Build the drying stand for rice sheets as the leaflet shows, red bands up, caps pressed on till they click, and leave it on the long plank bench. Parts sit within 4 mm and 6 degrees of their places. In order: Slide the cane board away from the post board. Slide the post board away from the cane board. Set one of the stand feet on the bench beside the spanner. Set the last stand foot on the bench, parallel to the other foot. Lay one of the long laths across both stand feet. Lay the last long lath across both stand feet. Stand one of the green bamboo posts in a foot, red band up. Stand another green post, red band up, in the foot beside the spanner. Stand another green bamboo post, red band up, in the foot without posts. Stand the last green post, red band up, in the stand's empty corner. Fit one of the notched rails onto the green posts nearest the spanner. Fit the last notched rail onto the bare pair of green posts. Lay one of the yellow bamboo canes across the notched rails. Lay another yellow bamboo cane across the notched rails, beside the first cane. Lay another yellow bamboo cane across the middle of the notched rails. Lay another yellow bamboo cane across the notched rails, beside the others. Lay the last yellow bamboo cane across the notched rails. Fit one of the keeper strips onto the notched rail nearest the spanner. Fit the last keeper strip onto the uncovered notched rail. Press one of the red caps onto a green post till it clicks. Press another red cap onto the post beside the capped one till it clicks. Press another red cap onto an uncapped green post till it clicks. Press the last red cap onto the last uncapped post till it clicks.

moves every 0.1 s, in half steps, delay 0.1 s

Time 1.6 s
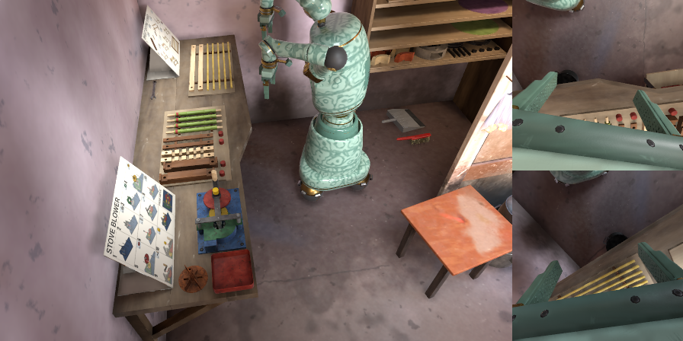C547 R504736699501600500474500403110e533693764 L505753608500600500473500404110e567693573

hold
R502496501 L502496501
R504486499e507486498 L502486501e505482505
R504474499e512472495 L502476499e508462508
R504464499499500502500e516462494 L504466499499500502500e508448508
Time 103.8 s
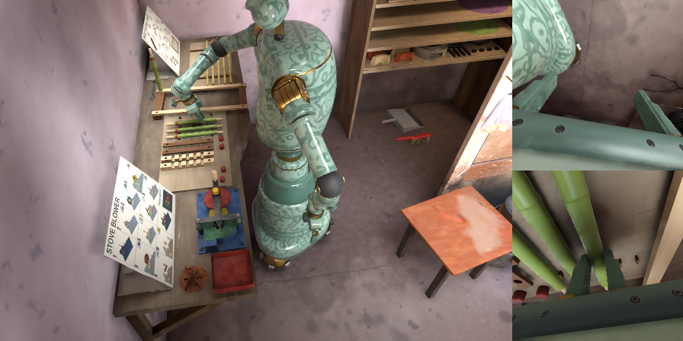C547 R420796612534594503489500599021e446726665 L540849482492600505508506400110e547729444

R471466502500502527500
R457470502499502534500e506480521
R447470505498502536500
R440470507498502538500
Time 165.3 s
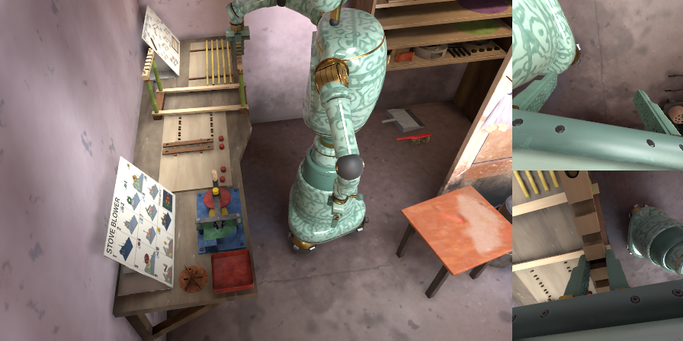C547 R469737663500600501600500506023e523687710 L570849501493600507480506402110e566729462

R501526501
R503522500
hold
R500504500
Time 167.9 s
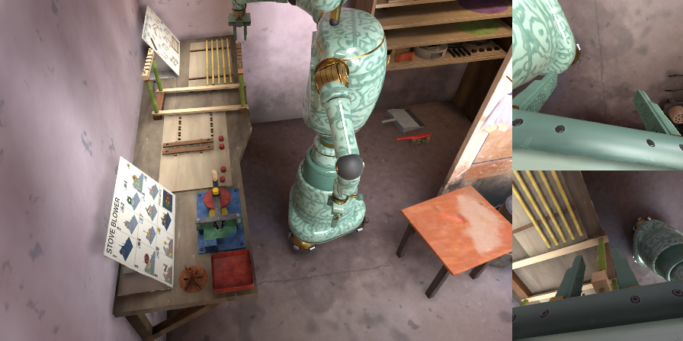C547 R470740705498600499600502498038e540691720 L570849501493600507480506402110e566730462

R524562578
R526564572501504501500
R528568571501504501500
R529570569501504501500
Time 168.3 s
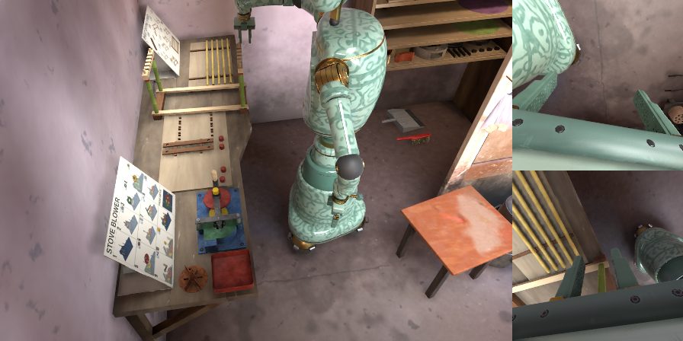C547 R475754722498600499600502495038e548696723 L570849501493600507480506402110e566729462

R533568568501506501500
R542564567501506499500
R549560566501506499500
R557554565503506500500
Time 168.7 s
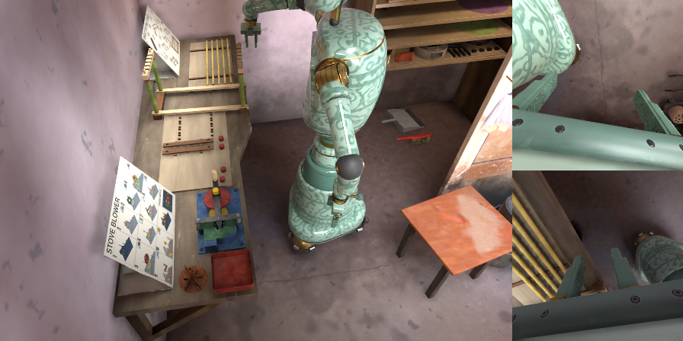C547 R483769738499600499600501491038e553701725 L570849501493600507480506402110e566729462

R563548562503506500500
R565544559501508499500
R564540555501508499500
R549532544501506499500
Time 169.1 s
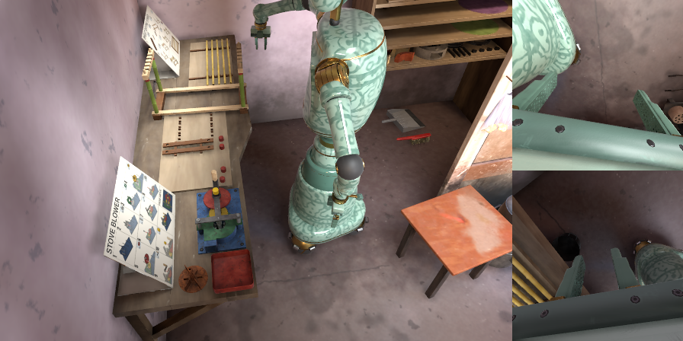C547 R497780751500600500599500486038e561702726 L570849501493600507480506402110e566729462

R533526532500504500500
R515514516500502500500
hold
hold
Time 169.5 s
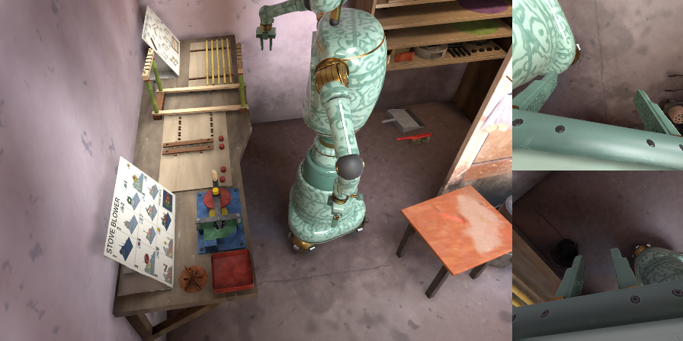C547 R503785757500600500599500483038e563703726 L570849501493600507480505402110e566729462

hold
hold
B502498502
B507496506
B513494510
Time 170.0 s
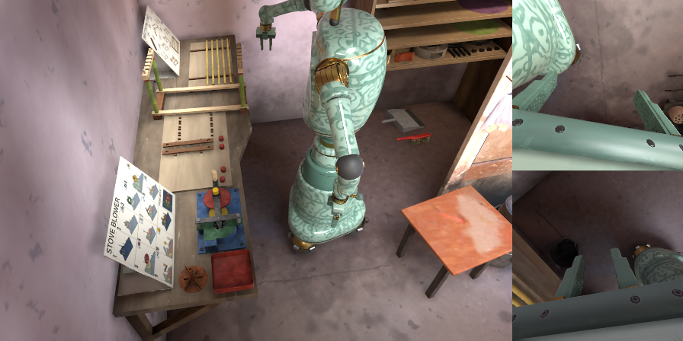C547 R503785757500600500599500484038e563703727 L570849501493600507481506402110e566729463

B519491513
B523489517
B527487520
B530485523
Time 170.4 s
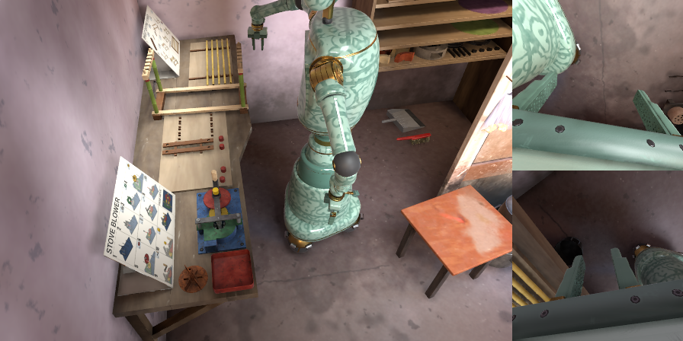C547 R488785759500600500599500488038e550703731 L566849506493600507485506401110e564730467

B533484525
B535484526
B535483526
B535483526
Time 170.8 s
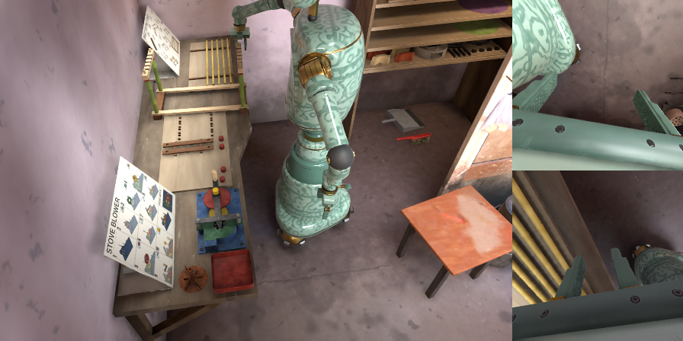C547 R462785760500600500600500495038e525703737 L559849514493600506492505400110e560730475

B534484526
B532484524
B530485522
B526488519
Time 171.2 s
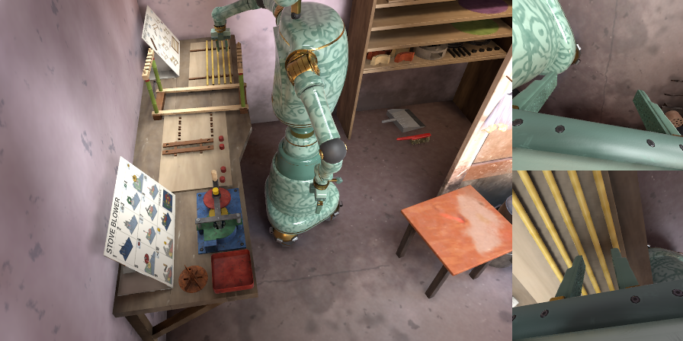C547 R435785760500600500600500503038e500703741 L551849522492600505500505400110e555730483

B521490516
B517491513
B512494509
B507497505
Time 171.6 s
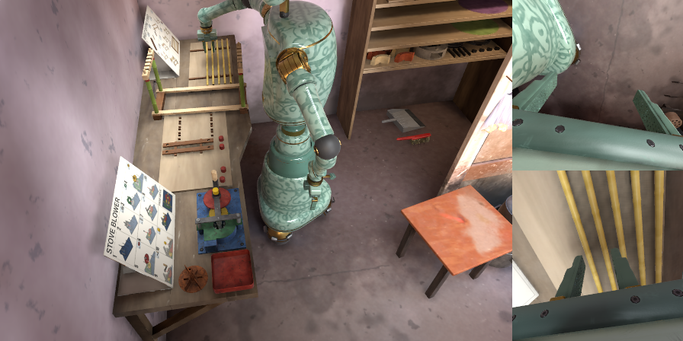C547 R417785758500600500600500508038e483703743 L545849526492600505505506400110e551730488

R502498499
hold
hold
hold
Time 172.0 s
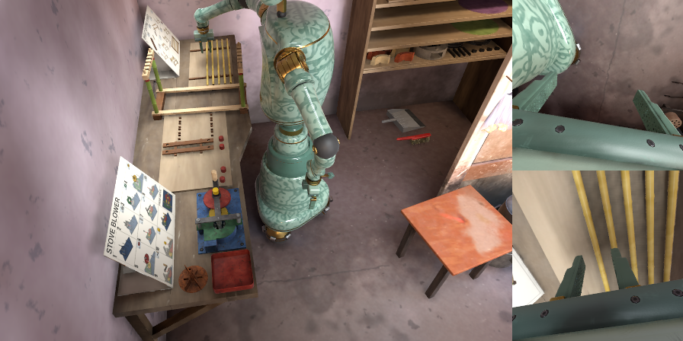C547 R414785757500600500600500509038e480703743 L544849527492600505506506400110e550730489

hold
hold
R498520494500500500488
R495544489
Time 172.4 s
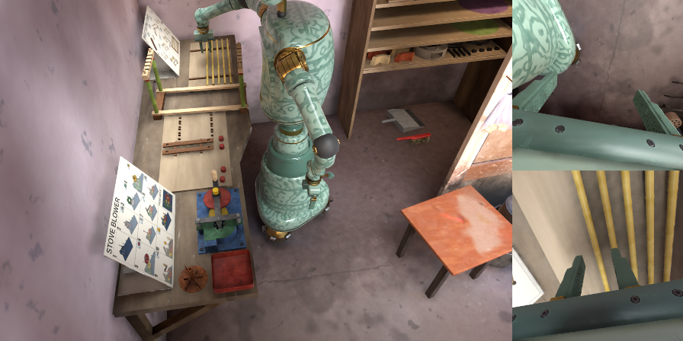C547 R414785758500600500600500509038e480703743 L544849527492600505506505400110e550730489

R495552492
R495548496
R499542498
R500534500
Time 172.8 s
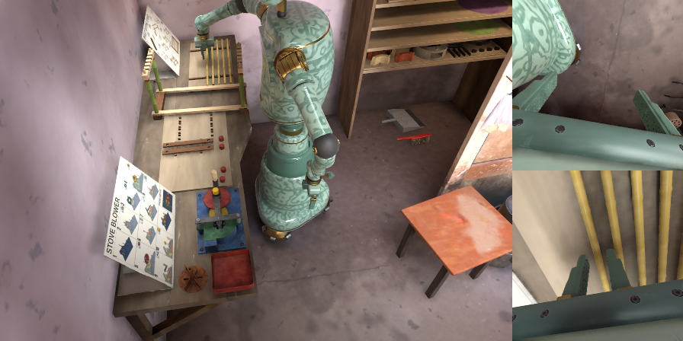C547 R413795756500600500600500509026e476708740 L544849527492600505506506400110e550730489

R500518500
hold
hold
hold
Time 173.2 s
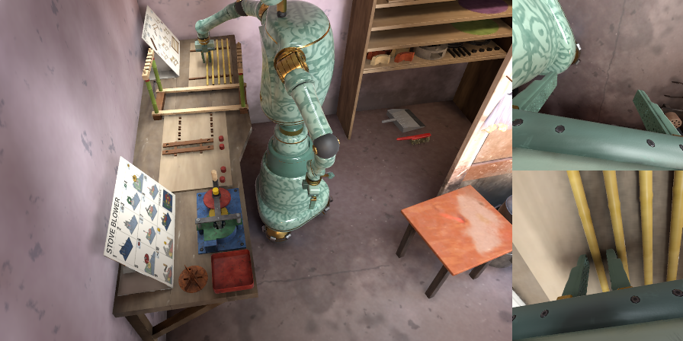C547 R413800756500600500600500509026e475711739 L544849527492600505506505400110e550729489

hold
R500500500
hold
R500500500500498500500
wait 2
R500498500500500500474
hold
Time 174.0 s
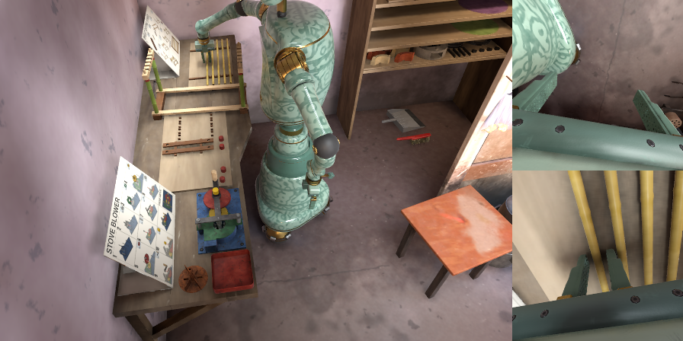C547 R413800756500600500600500510026e474711739 L544849527492600505506505400110e550730489

hold
R500500500
hold
hold
R500478500
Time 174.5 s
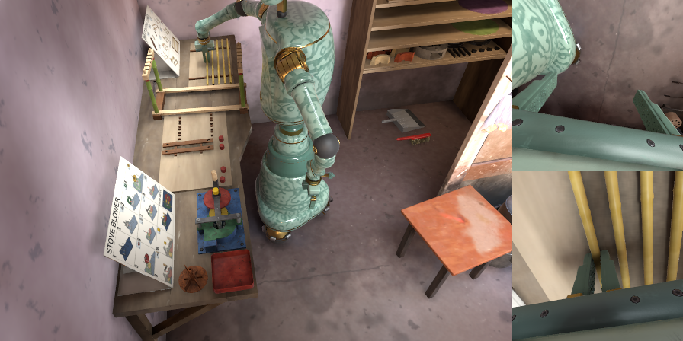C547 R413800756500600500600500510010e474711739 L544849527492600505506505400110e550730489

R497454495498496501500
R487442477498486504500
R476438456498476504500
R468434440499472506500
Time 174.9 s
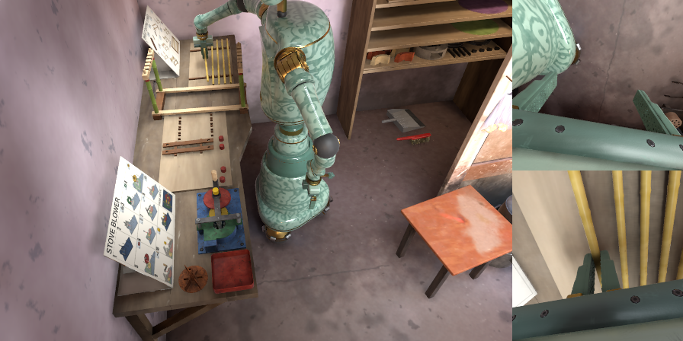C547 R411790752498600500598502517010e477707741 L544849527492600505506505400110e550729489

R466434429499472506500
R469434423497472507500
R472432420497472507500
R476432420497470507500
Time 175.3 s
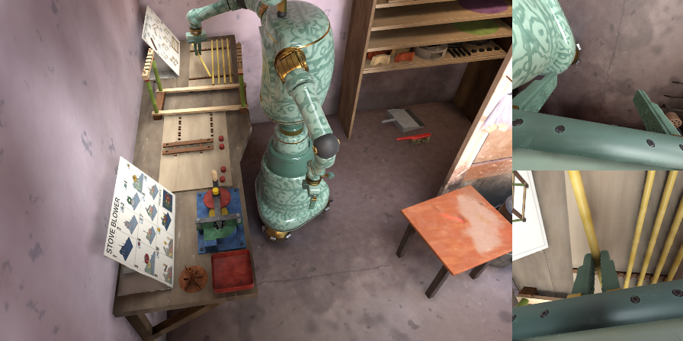C547 R403775736493600498592507538010e477702742 L544849527492600505506505400110e550730489

R480434418494468506500
R484436417494468506500
R490434416494468506500e481484493
R496434414496468505500
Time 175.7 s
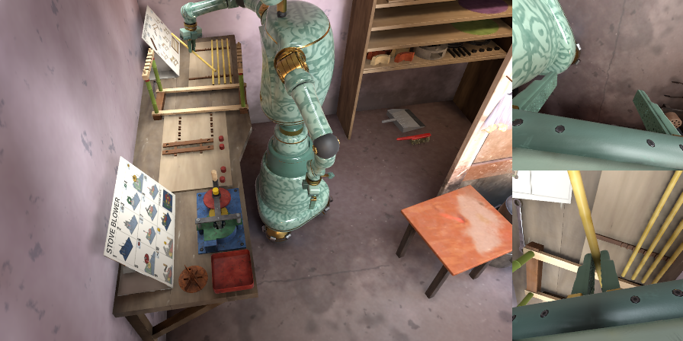C547 R399761718489599493579513559010e475700741 L544849527492600505506505400110e550730489

R502434415496468505500
R506436415493468504500
R511436414492468503500
R517442413494466502500
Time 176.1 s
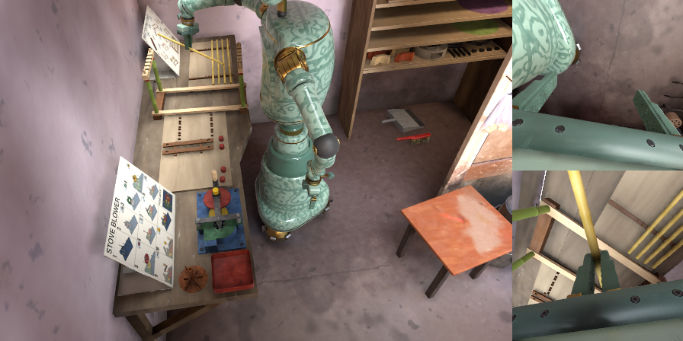C547 R400746699488598486562518577010e472697740 L544849527492600505506505400110e550729489

R519446409495466503500
R521452405494464502500
R523460404496464501500
R523468399496464501500
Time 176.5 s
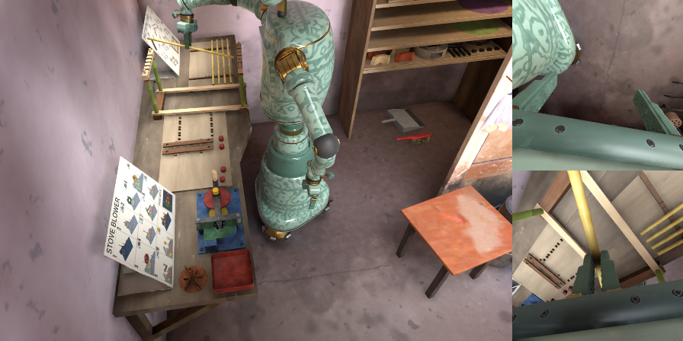C547 R404735679490597480538522590010e465695736 L544849527492600505506505400110e550729489

R524476398496464501500e454492463
R526488397496464498500
R526498397496466498500
R522512409497468499500
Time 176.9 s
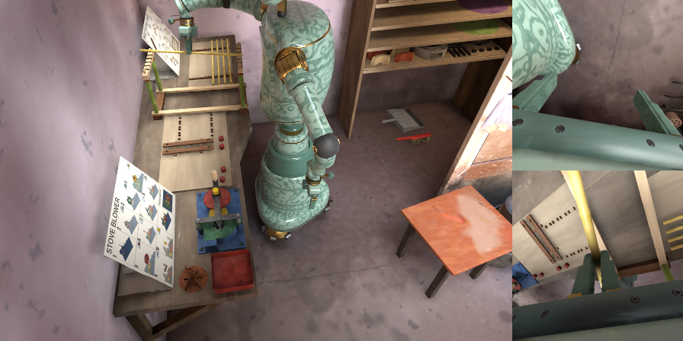C547 R410731656497597476512525596010e455694727 L544849527492600505506505400110e550729489

R520522428498472501500
R512524456498482501500
R506522484497490499500
R503514498
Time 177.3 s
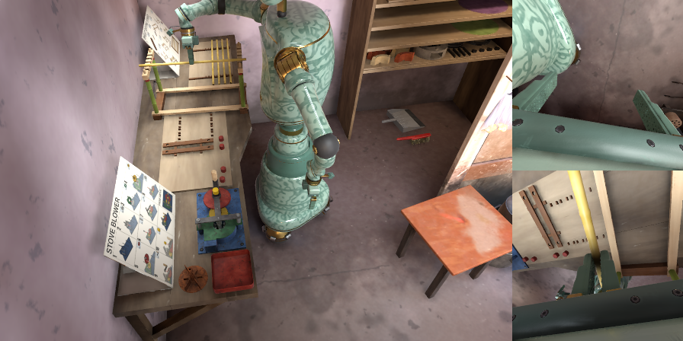C547 R413735642502597474495526597010e447697718 L544849527492600505506506400110e550729489

hold
hold
hold
R495504503503500501500
R493510504
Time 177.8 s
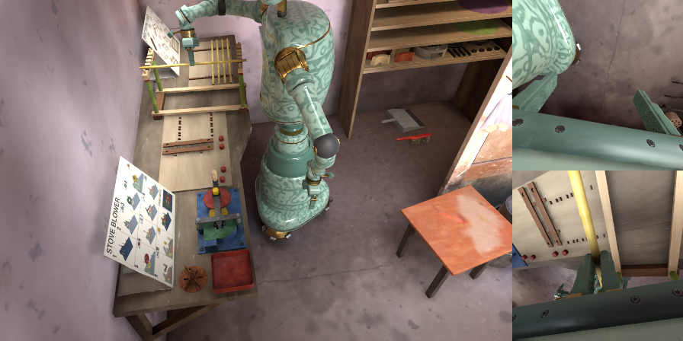C547 R413737642502596474494526596010e447699718 L544849527492600505506506400110e550729489

R495512503
R499514503
R501516502
R503516501
